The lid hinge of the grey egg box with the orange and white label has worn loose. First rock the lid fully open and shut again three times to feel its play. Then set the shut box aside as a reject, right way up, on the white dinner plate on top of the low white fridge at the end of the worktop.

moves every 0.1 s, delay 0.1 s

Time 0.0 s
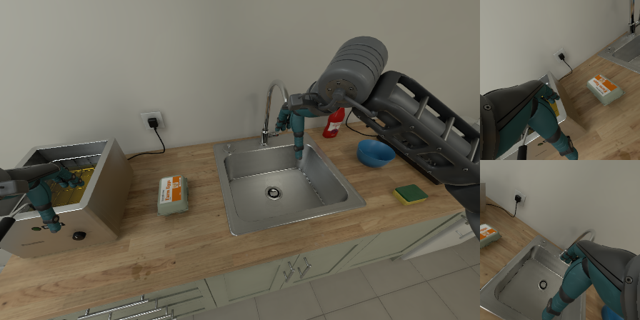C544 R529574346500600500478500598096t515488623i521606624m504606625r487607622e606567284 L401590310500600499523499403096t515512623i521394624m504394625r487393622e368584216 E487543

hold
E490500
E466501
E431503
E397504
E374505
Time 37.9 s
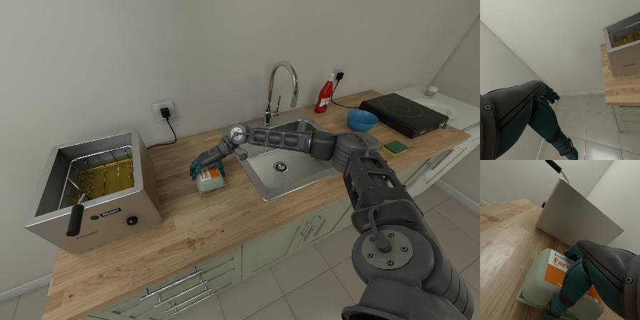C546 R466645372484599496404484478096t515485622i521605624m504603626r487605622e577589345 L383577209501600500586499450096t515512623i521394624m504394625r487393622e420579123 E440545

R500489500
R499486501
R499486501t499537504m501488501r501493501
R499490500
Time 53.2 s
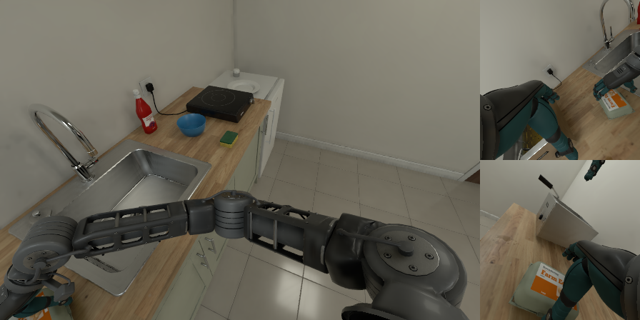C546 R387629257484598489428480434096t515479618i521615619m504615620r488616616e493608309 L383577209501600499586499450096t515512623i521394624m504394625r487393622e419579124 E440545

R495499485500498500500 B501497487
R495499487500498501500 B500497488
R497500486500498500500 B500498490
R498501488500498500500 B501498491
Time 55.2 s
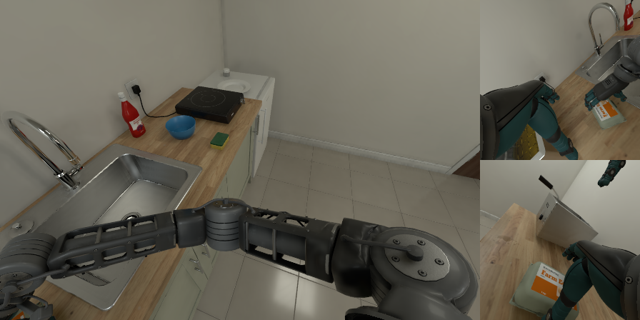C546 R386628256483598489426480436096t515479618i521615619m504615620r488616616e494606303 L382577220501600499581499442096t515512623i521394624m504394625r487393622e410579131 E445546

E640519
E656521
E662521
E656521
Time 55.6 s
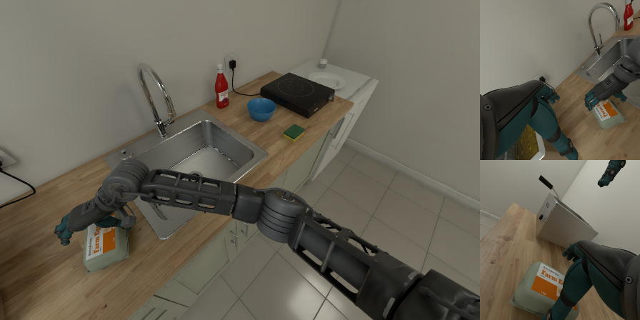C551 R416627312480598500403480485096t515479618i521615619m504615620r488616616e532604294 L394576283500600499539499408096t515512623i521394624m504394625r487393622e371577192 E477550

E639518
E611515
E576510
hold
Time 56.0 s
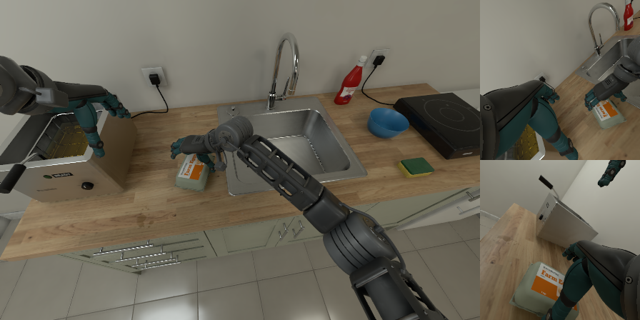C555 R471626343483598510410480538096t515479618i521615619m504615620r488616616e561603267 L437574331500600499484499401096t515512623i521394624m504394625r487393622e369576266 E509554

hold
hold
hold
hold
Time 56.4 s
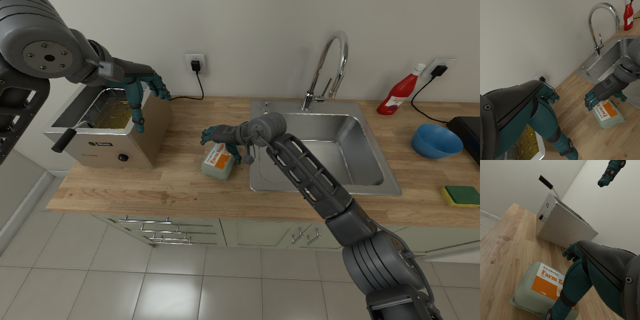C556 R482625345484598512414480547096t515479618i521615619m504615620r488616616e564603260 L447574336500600499474499403096t515512623i521394624m504394625r487393622e374576279 E515555

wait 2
Lt505497501i500497499m500499500
Lt534476501i501487494m500492499r500497499
Lt557446489i503478488m500478495r499488496
Lt552420469i505469477m500465486r497476488
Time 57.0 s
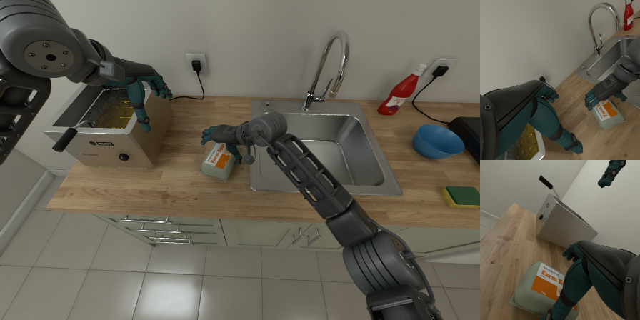C556 R482625345484598512414480547096t515479618i521615619m504615620r488616616e564603260 L447574336500600499474499403091t550490624i522383619m504384624r487389620e374576279 E515555

Lt515413454m500469484r496473484
Lt484435462m500481487r497481487
Lt478465479i501493493m501490491r498490492
Lt488489493i501496496
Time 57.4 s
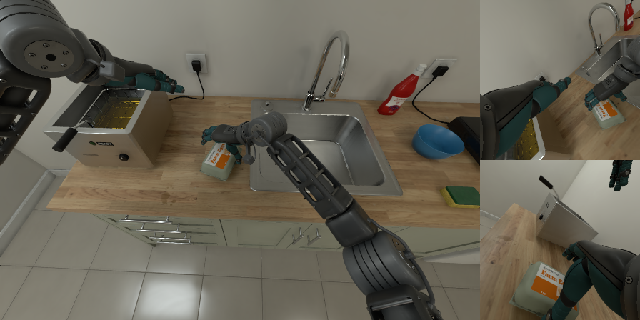C556 R482625345484598512414480547096t515479618i521615619m504615620r488616616e564603260 L447574336500600499474499403028t560399576i526360602m504351606r483361604e374576279 E515555

Lt497499500i499515508m500507505r500502501
Lt502503502i498540513m500533514r501520510
Lt505505503i497551505m500551509r503543510
Lt505505503i498538495m500550500r503550500
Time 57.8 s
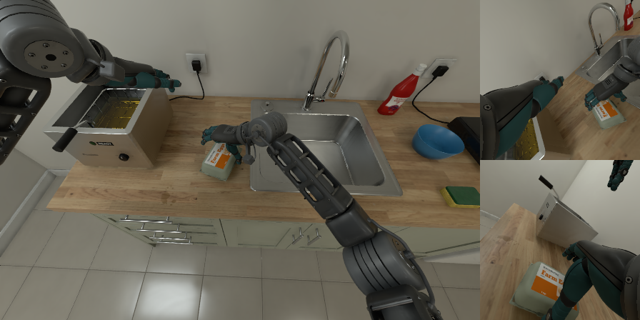C556 R482625345484598512414480547096t515479618i521615619m504615620r488616616e564603260 L447574336500600499474499403000t561401578i524399614m505383619r485383614e374576279 E515555

Lm500530495r502538492
Li500506497
Li500504497m500506497
hold
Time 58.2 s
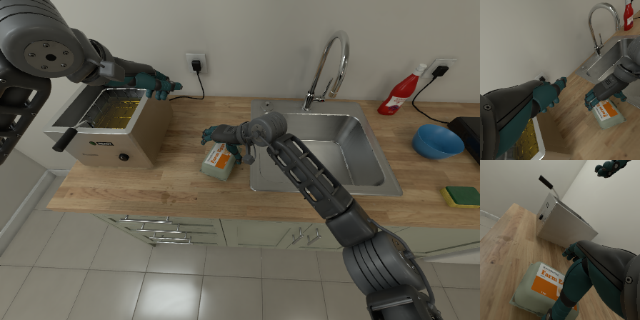C556 R482625345484598512414480547096t515479618i521615619m504615620r488616616e564603260 L447574336500600499474499403000t564404580i523419606m505415612r487421606e374576279 E515555

R501501500501500502500t500509505i500488506m500488505r500488505 L501503503500498500500r500501500
R503502499503501504500t500511506 L504508509499494499500
R505504498504502507500i500488505m500489504r500490504 L507514515497489498500
R506505497505502509500t500511503i500491502m500491501r500491502 L510520521496484498500
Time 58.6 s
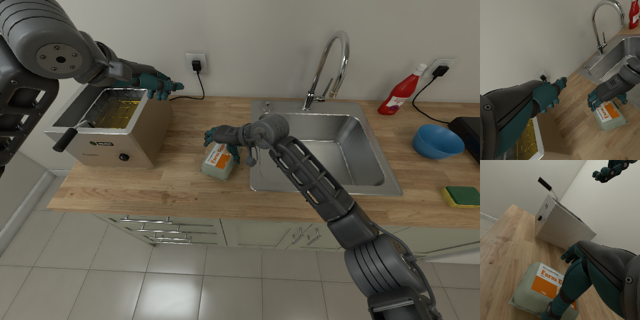C556 R483626345479597516416474548096t515488623i521603625m504604625r488605621e566606258 L449577339501600497481498402000t564405580i523420605m505416612r487422606e376577280 E515555

R507506497506502510500t500510501i500489501m500488500r500486501 L511524524496481498500
R507506496507502511500i500488500m500488500r500487500 L512526524496480497500
R507507496506503511500t500506500i501500500m499500500r500494500 L512526522496481497500
R507507497506503511500t500509501i500496500m500498500r500497500 L512526521496481498500
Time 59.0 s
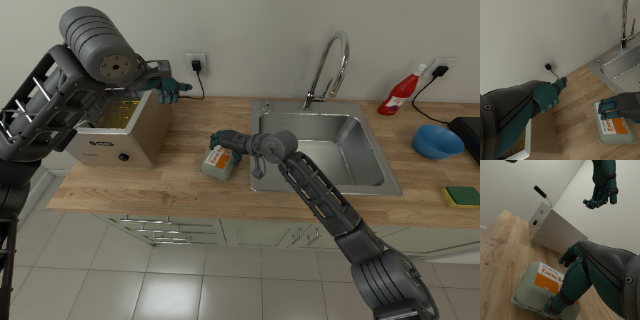C556 R485628344466591525422458547078t515499624i521592625m504592625r488591622e572615252 L453587348506599492508492401000t564405580i523420605m505416612r487422606e384580286 E515555

R506506498506503511500t500504500m500496500r500498500 L512526520496481498500
R507506498507502511500t500503500i500496500m500495500 L512527518496480497500
R506506497506502511500t500501499i500498500m500497500 L511528516496480497500
R506507497506502510500t500510500i500494500m500497500 L511528514496481497500
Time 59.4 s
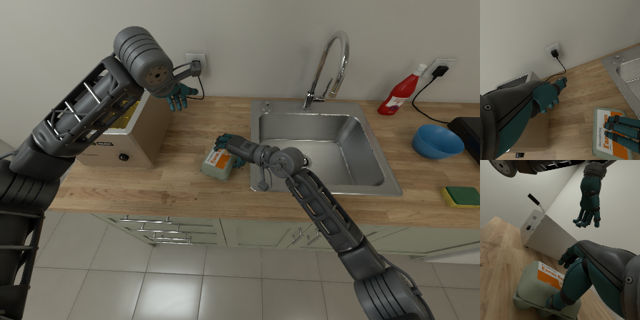C556 R488631343453581534432442545068t515505624i521589626m504589625r488589622e574623244 L459599356513598488537484409000t564405580i523420605m505416612r487422606e392584291 E515555

R506507497506503510500t500501500i500499500m500499500 L511528512496481498500
R506507497507503511500 L511529510496481498500
R506507497507503511500m500501500 L512532508496480497500e517509505
R506507497506502510500 L513535506496480497500
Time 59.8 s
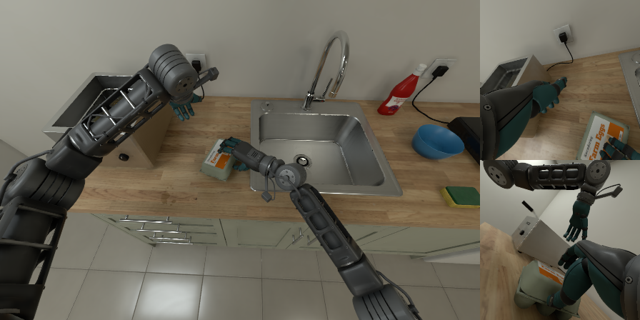C556 R489633342444571543442430542066t515506625i521588626m504588625r488589622e574630237 L463609360519597487557478421000t564405580i523420605m505416612r487422606e400588294 E515555

R505506498505502509500 L514538505496481497500
R504505498504502508500 L515540505496481498500
R503504499503501505500 L515543504496481498500
L515544503495481497500
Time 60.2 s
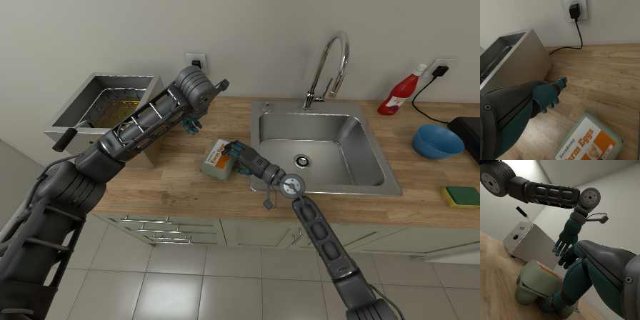C556 R491634342438562548451421538067t515506625i521588626m504588625r488589622e570636231 L470628362526596487577471443000t564405580i523420605m505416612r487422606e409594295 E515555

L513539502496483497500
L511529501497487498500
L506517500499492499500
L502507500
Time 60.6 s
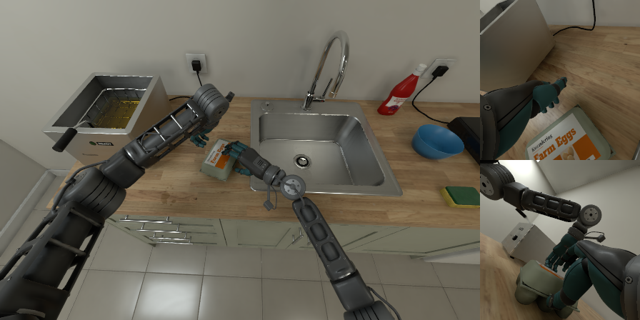C556 R491634342438562548451421538067t515506625i521588626m504588625r488589622e570636231 L474638362531594488584467457000t564405580i523420605m505416612r487422606e415599294 E515555

hold
hold
L500500500
hold
R498503500500501500500 L503504498
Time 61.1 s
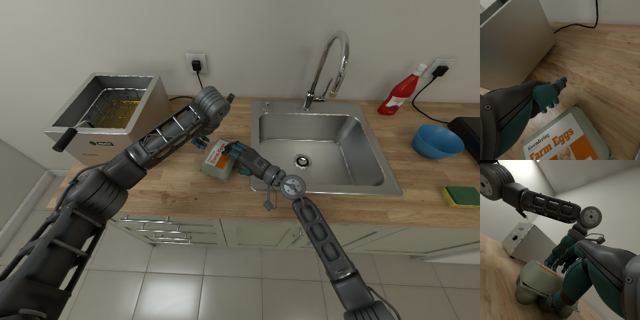C556 R491634342438562548451422538067t515506625i521588626m504588625r488589622e570636231 L474638362531594489584467457000t564405580i523420605m505416612r487422606e415599294 E515555

R496506501 L506508497499501499500
R494509502 L507514496
R493509503 L506518497
R491509504 L505518498e501504498
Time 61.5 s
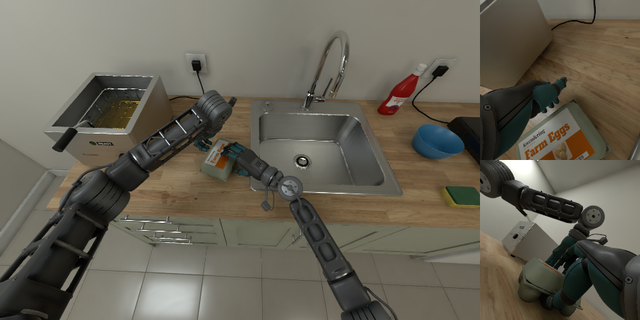C556 R489637343438562548451421538067t515506625i521588626m504588625r488589622e568637231 L476643361532594488584466457000t564405580i523420605m505416612r487422606e417602294 E515555

R491507504 L505513498
R492505504 L504507499
R492502504 L504503499
R494502503 L504501498
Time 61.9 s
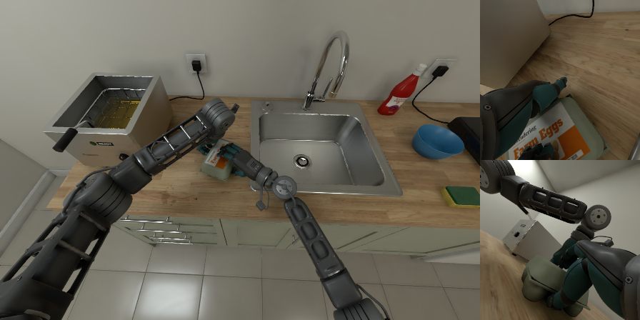C556 R485640344438562548451421538067t515506625i521588626m504588625r488589622e564637232 L478647360532594488584466457000t564405580i523419605m505416612r487422606e417602293 E515555

R495500502 L503500498
hold
hold
hold
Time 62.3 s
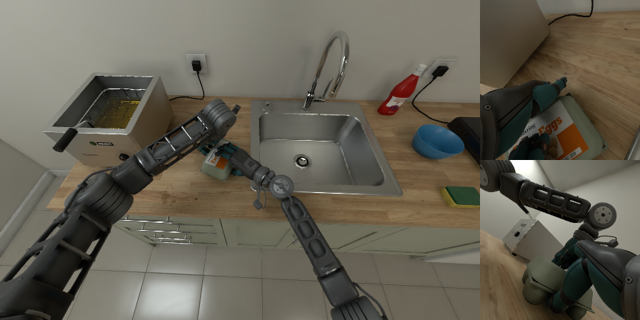C556 R484640345438562548451422538069t516504625i521588626m504588625r488589622e563636233 L478647360532594488584466457000t564405580i523419605m505416612r487421606e418603293 E515555

L502500499
L503499499
R500498500 L503498499
R500496500t499502500 L501496500i500502500
R500493500 L500493500r501501500
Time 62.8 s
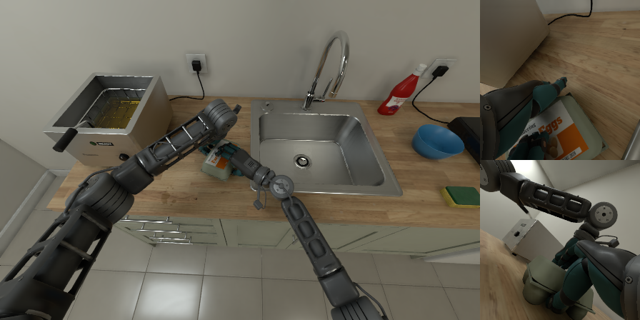C556 R484639345438562548451422538070t516503624i521588626m504588625r488589622e564636233 L479647360532594488583466457000t564405580i523419605m505416612r487421606e418602294 E515555

R500491501t499504500 L500491500
R499491501t499505500 L500491500
R499493501 L500493500r500502499
R500496500 L500496500i500499500
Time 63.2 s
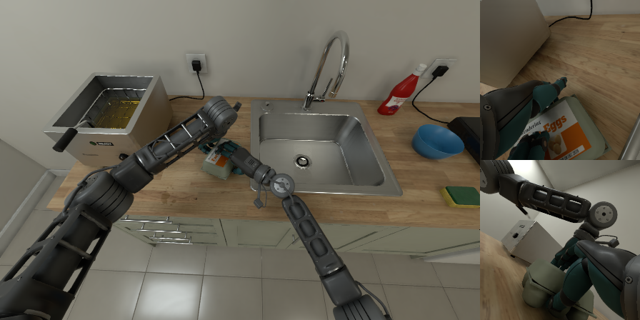C556 R484636345438562548451422538070t515503624i521588626m504588625r488589622e565635234 L479643360532594488583466457000t564405580i523420605m505416612r487420606e418601294 E515555

R500498500t500505500 Li500499500
Rt500506500
Lr499503499
hold
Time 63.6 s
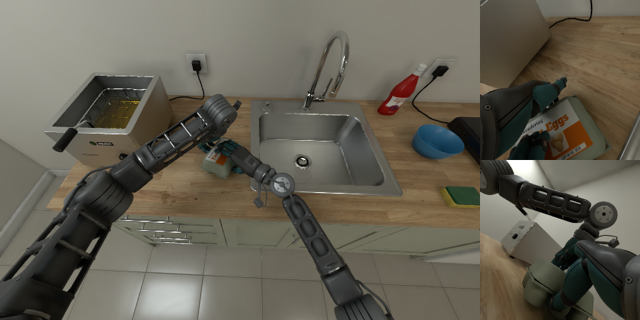C556 R484636345438562548451422538068t514504624i521588626m504588625r488589622e565635234 L479643360532594488583466456000t564405580i523420605m505416612r487421606e418601294 E515555

hold
R500502500501501500500 L496502498498502500500
R501504499502502500500t501506500 L493505496497505501500r500503499
R501506498503503499500 L491509493r500502500
R502507497503503499500r500497500 L494511491499502501500r500499501
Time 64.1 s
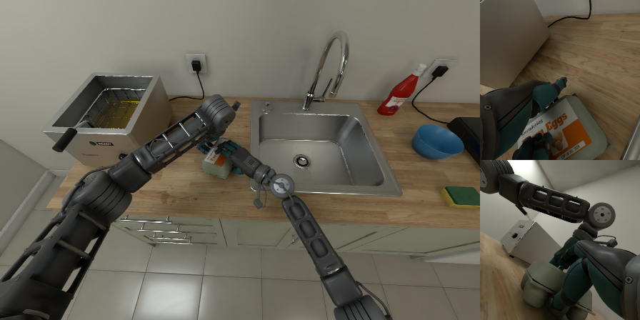C556 R485637344439561551452421538066t515507624i521588626m504588625r488589622e565636233 L477644358530594484582466454000t564405580i523420605m505416612r486423605e416602293 E515555

R502507498502503499500t500506500i500498500m500498500 L497511491
R502506498502503499500t500511500i500495500m500497500r500494500 L501508492
Rt500513500i500493500m500496500 L505504494
Rt500497500i500499500m500499500r500501500 L506501496
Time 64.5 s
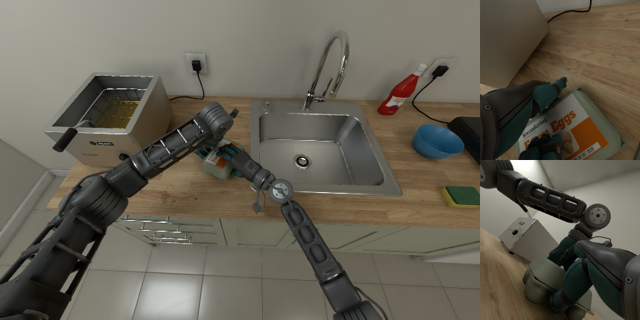C556 R485639344442560555452420537058t515512624i521585626m504586625r488584622e565638230 L476648355530594483582466453000t564405580i523420605m505416612r486422606e414604292 E515555

Ri500501500r500502500 L506500497
Rt499493500i500502500 L506500498
hold
L502500499
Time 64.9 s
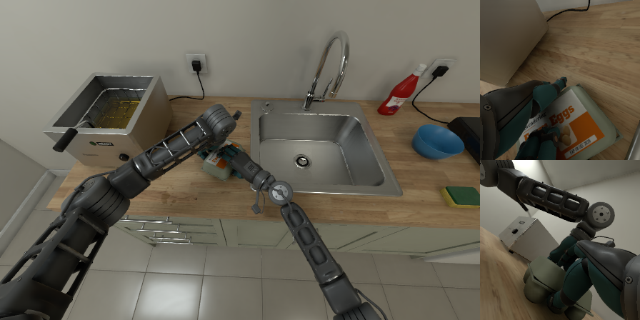C556 R485639344442560555452420537064t515506624i521585626m504585625r488585622e565638230 L479648354530594483582466454000t564404580i523419605m505416612r486422606e416605292 E515555

hold
Rt499501500
Rt499502500 Lt501500500
R500499500 L500499500
R500497500t499503500 L500497500
R500494500 L500494500
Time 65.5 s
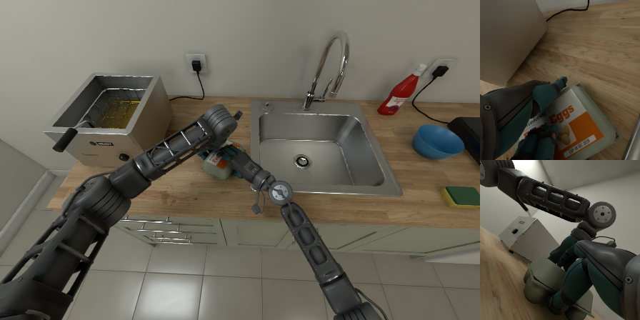C556 R485639344443560555452421537064t515506624i521586626m504585625r488585622e565638230 L479647354530594483582466454000t565404579i523419605m505416612r486422606e416604292 E515555

R500492501t499503500e508495505 L500491500
R500490501t500504500e511493507 L500490501t499500500i500501499
R500491501e512492507 L500491501
R500493500 L500493500i500502499
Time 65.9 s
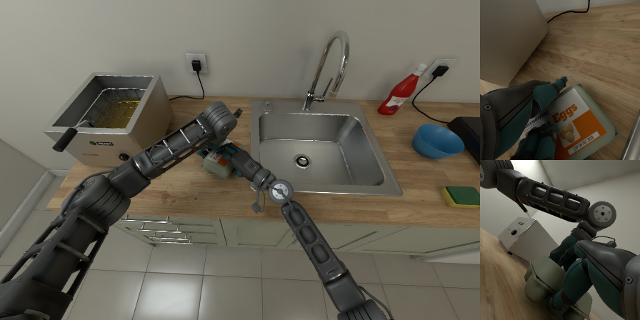C556 R485636344443560555452420537064t515507624i521586626m504585625r488585622e569636232 L479645354530594483582466454000t564404579i523419605m504416612r486422606e416603293 E515555

Rt500504500 L500496500
Lm501501499
hold
Rt500504500
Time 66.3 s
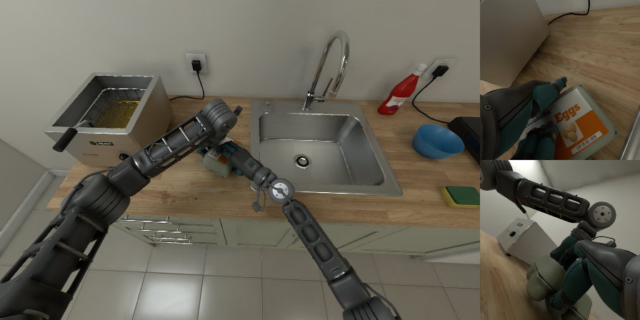C556 R485635344443560555452420537063t515507624i521586626m504585625r488585622e570635233 L479643354530594483582466454000t564404579i523419605m505416611r486422606e416603293 E515555

hold
Rt500505500
R499499500501500498500 L500498500m500501500
R499497500502500496500i500499500 L500497500i499502499
R499494500502500495500 L500494500
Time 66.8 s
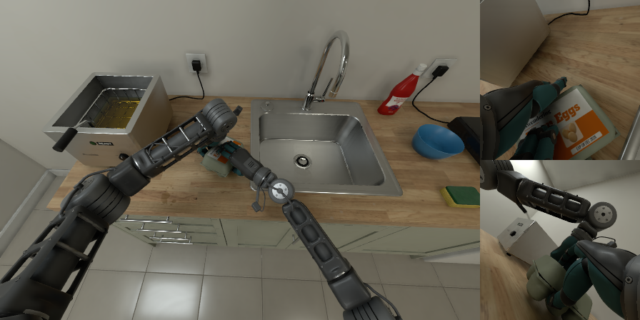C556 R485634344444561556450421536063t515508624i521586626m504585625r488585622e570634233 L479643354530594483582466453000t564404579i523419605m505416611r486422606e416603293 E515555

R499492500501500496500t499504500 L500491500
R499490501t499504500 L500489500m499501500
R499491501 L500490500
R499494501 L500493500i500502500
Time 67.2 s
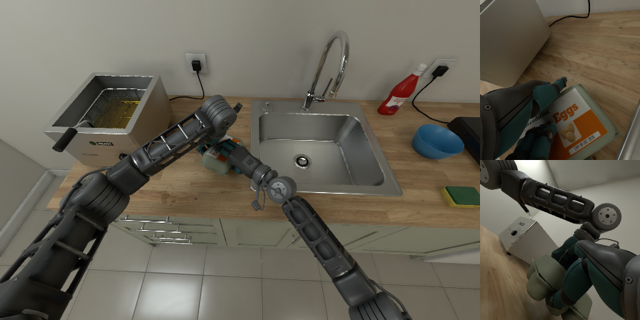C556 R485631344446562557448423536063t515508624i521586626m504585625r488585622e573632235 L479640354530594483582466453000t564404579i523419605m504416611r486422606e416602293 E515555

Ri500498500
R500500500
hold
Lm501501500
Li500502499m501500500
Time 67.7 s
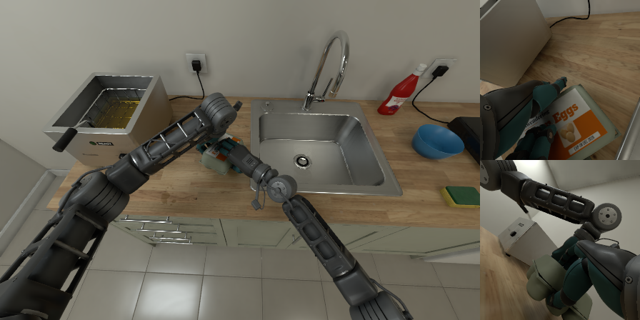C556 R485631343446562557448423536062t515508624i521586625m504585625r488585622e573632235 L479639354530594483582466453000t564404579i523419605m505416611r486422606e416602294 E515555

R500498501 L500498500e499495501
R500492501e501491502 L500492500e499490501
R500484501e501483502 L500483501e499482501
R500476501e501477502 L500476501e500478501
R500471501i500498499e501474502 L500470501e500475501
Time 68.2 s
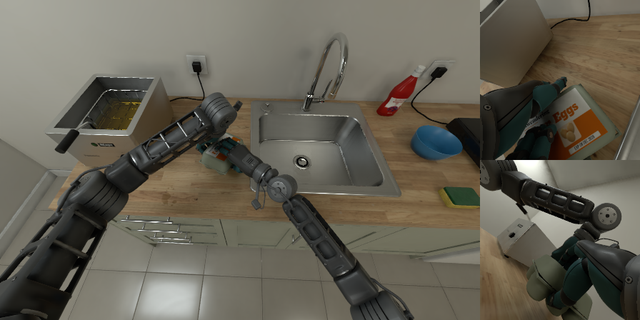C556 R485630344446562557448423536062t515508624i521586625m504585625r488585622e573630236 L479638354530594483582466453000t564404579i523419605m505416611r486422606e415599294 E515555

R500472500e501475502 L500472500e500476501
R500476500e500477501 L500475500e500477500
R500478500i500497500e500477501 L500478500i500502499e500478500
R499478501e499477501 L500478500e500478500
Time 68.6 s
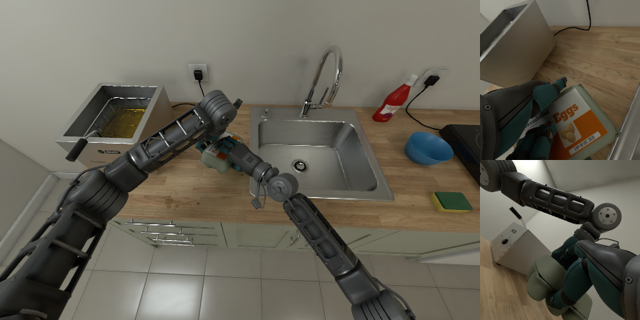C556 R485629344446562557448423536062t515508624i521586625m504585625r488585622e574630236 L479637354530594483582466454000t564404579i523420605m505416611r486422606e415599294 E515555

R499478501e499477501 L500478500e500478500
R500479501i501498501e499478500 L500479500e500478500
R500483500e499479499 L500483500e500479499
R500490500e499486499 L500490500e500486499
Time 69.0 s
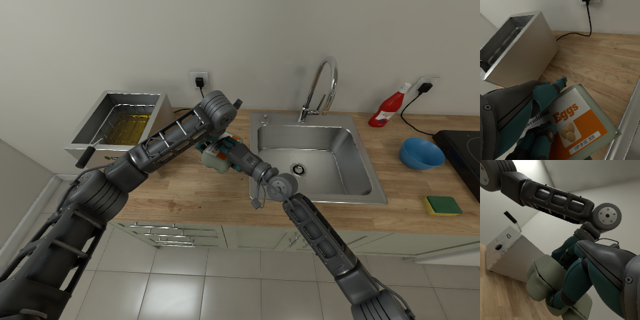C556 R485629344446562557448423536062t515508624i521585625m504585625r488585622e574630236 L479637354530594483582466453000t564404579i523419605m505416611r486422606e415599294 E515555

L500496500
Rt500505501
Ri499498500
R500499501
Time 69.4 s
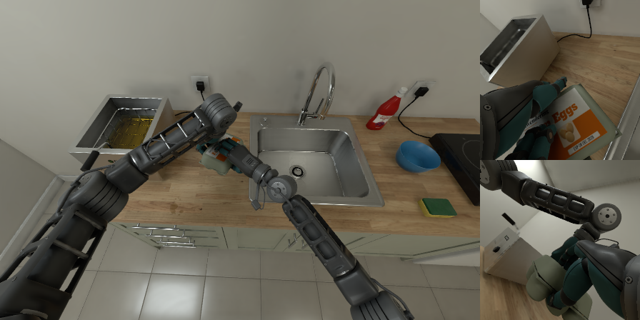C556 R485631343446562557448423536062t515508625i522585625m504585625r488585622e573632235 L479639354530594483582466454000t564404579i523419605m505416611r486422606e415601294 E515555

Rt499502500
Rt500504500i500497500m500499500r500495500
Rt500508500i500495500m500497500 B501496500
Rt501514499i500492500m500496500 Lm499500500 B502491500
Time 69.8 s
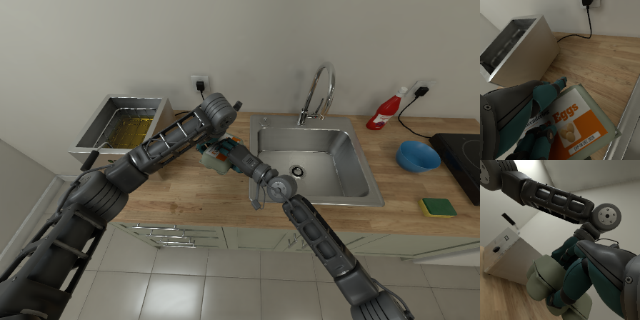C556 R485630343446562557448422535062t515508625i521585625m504584625r488582622e574632235 L479639354530594483582466454000t564404579i523419605m505416611r486422606e415601294 E515555

Rt500512499i500493500 Li500503500 B504484500
Rt500509499r500498500 B505477499
Rt499505500i500494500r500497500 B507471499
Rt499503500i500495500 Lm501500500 B508465499
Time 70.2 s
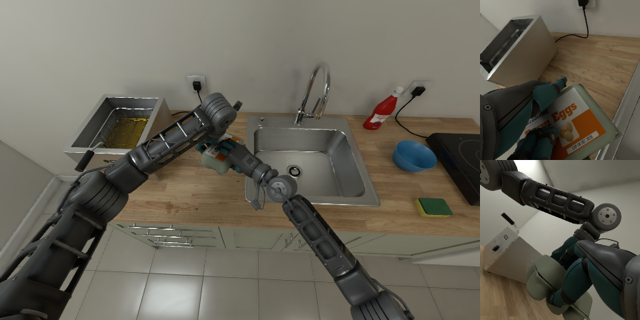C556 R485630343446562557448422536058t515511625i521584626m504582625r488579622e574631235 L479639354530594483582466454000t564404579i524419605m504416611r486422606e415601294 E515555

Rt499502500i500496500 Li499503499 B509460499
Rt499502500i500497500 B510454499
R501500500500500499500t499502500i500498500m500501500 Li499503498 B512449498
Rt499502500 B513444498
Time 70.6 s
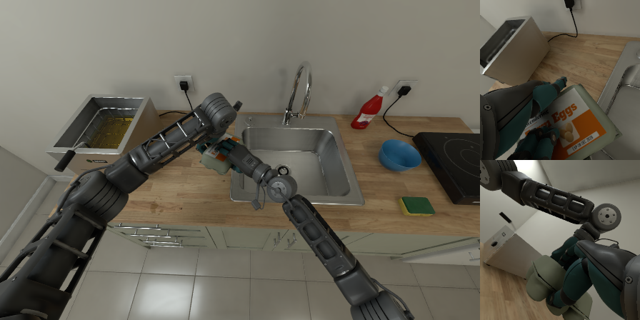C556 R485630343446562557448423535059t515509625i521584626m504582625r488578622e574631235 L479639354530594483582465454000t564404579i523419605m505416611r486422606e415601294 E515555

Rt499502500i500499500 Li500503498 B513440498
Rt499501500 B514437499
B516433498
R500500502 B517430498
